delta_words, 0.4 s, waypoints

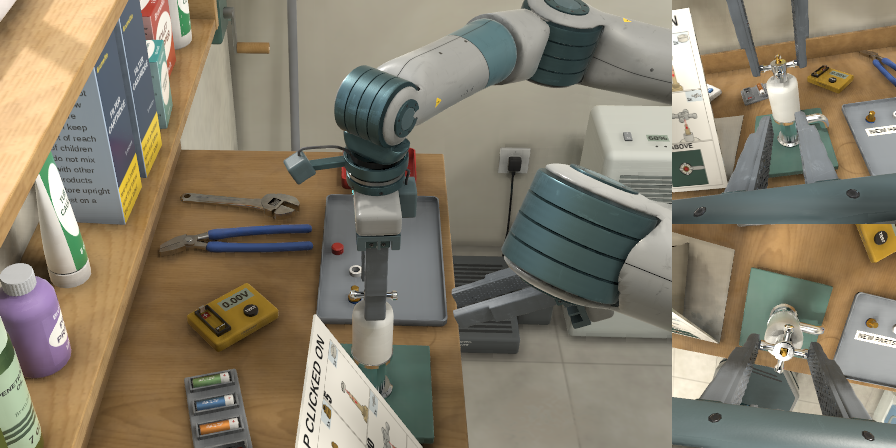R 37 744 800, 0 100 0, -3 0 100, 57. L 149 765 794, -91 42 4, 4 0 100, 26. Base. Camera 1775, -1 62 78, 100 1 0

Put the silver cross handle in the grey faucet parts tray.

R right 2 up 40 away 14 close 10 B500500500
